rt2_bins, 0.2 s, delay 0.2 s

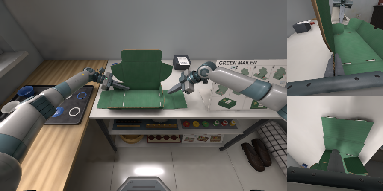R 658 -170 56, 22 52 -83, -97 12 -19, 0. L 725 113 23, 0 -89 -47, -100 0 0, 2. Base. Head 0 49. Camera 132 0 624, 66 0 -75, 0 -100 0

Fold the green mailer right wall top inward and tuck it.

0 107 94 140 122 138 134 175 128 129 133 122 128 128 255 128 128 128 128 128
